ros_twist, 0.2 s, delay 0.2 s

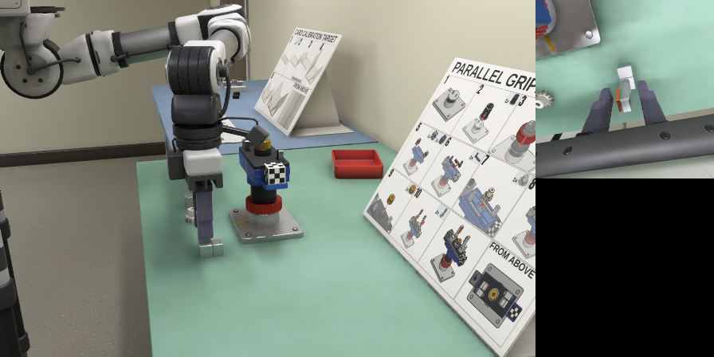R 416 -418 48, 0 1 -100, -20 -98 -1, 34. Base. Camera 178 -1156 367, 40 86 -31, 90 -43 -2

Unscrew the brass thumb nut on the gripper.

twist: {linear: {x: 0.015, y: 0.007, z: 0.178}, angular: {x: -0.02, y: 0.00, z: -0.21}}
gripper: {position: 0.034}
cmd_vel: {linear: {x: 0.000, y: 0.000}, angular: {z: 0.00}}
